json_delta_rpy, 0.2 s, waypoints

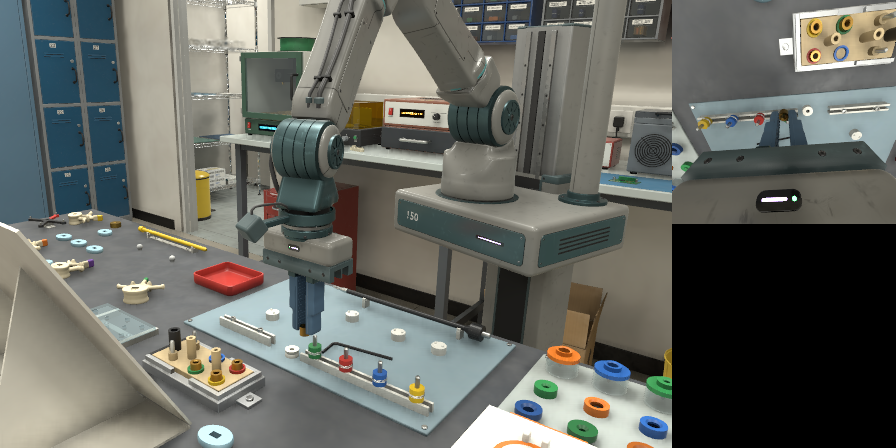R 579 176 73, 0 0 -100, 29 -96 0, 13. Camera 922 724 385, -56 -79 -27, -82 57 2

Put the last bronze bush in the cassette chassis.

{"arm": {"position": {"x": 78.9, "y": -54.5, "z": -0.8}, "rotation": {"roll": -0.1, "pitch": 0.0, "yaw": -0.7}, "grip": 0.00}}
